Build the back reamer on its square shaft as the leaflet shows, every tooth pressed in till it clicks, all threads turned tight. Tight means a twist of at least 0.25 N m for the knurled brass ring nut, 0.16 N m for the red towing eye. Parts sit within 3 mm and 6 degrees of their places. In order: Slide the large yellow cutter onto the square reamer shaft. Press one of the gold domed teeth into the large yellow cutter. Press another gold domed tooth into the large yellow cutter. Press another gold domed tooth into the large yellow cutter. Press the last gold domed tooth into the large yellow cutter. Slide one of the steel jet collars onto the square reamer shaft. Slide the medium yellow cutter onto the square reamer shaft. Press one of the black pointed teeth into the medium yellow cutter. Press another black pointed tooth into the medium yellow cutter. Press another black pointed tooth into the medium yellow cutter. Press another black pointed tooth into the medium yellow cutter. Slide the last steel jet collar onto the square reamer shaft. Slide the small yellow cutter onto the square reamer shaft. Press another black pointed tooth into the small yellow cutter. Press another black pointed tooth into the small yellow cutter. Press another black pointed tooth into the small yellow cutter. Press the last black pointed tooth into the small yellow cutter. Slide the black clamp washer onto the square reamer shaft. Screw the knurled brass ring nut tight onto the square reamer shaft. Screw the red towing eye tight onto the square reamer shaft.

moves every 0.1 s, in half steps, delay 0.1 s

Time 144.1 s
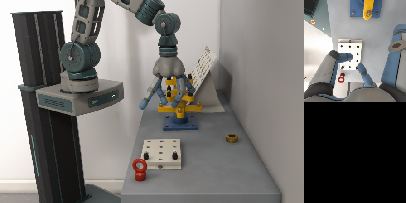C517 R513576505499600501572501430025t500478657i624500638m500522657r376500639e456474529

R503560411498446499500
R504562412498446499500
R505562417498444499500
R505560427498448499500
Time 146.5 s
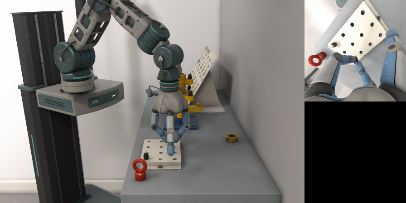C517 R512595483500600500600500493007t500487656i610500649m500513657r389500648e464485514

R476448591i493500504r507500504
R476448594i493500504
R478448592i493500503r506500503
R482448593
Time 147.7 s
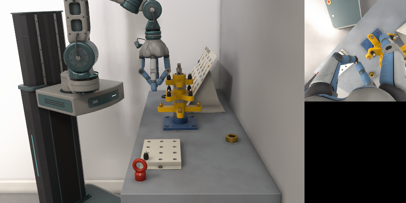C517 R502562543500600499600500493007t500487656i597500655m500513657r403500656e435469539

R533458595
R544466589
R559474579
R574486561
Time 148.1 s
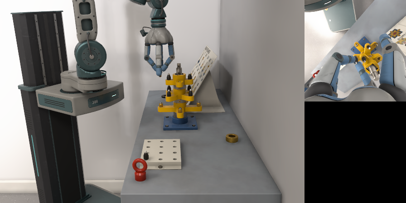C517 R509553563500600500600500493007t500487656i597500655m500513657r403500656e442469543

R578500542
R566512521
R547518507
R526520499
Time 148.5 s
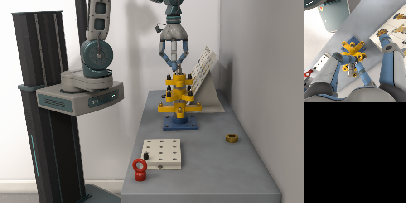C517 R524552573499600500600501493007t500487656i597500655m500513657r403500656e458470551

R508518499
hold
hold
hold
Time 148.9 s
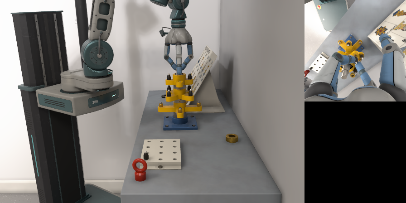C517 R527556573500600500600500493007t500487656i597500655m500513657r403500656e462471552

hold
R500504500
R500510500
R498516499
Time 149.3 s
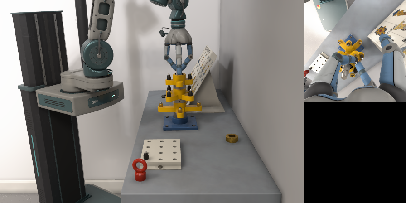C517 R527556573500600500600500493007t500487656i597500655m500513657r403500656e461471552

R498520499
R500524500
R500526500t500516491m500472481
R500526500
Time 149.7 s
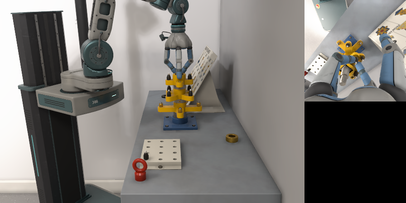C517 R527561573500600500600500493007t500487656i597500655m500513656r403500656e463471552

R498524499
R498526499500500500500t500517490m500473482
R498524499
hold
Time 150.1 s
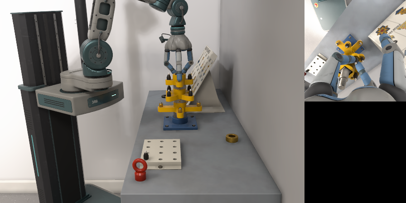C517 R527562573501600500600499493007t500487656i597500655m500513656r403500656e463471552

hold
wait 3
R498512499t500511494m500482490
R500502500t500503499m500496498
R500500500t500498500m500501500
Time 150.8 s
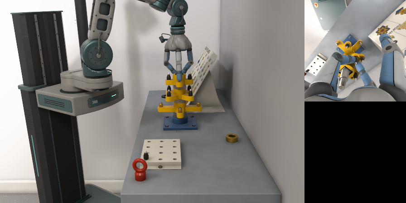C517 R527562573501600500600499493007t500487655i597500655m500513656r403500656e463471552

Rt500496500m500503500
Rt500496500m500504500
Rt500497500
R500496500i503500498m500503500r497500498
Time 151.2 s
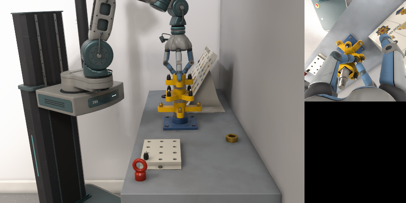C517 R527562573500600500600500493015t500483656i597500655m500517656r403500656e463471552

R500482500t500498500i511500494r489500494
R498462499t500497501i514500492m500503501r485500492
R495438494i518500489r481500488
R489420487t500498501m500502501r487500491
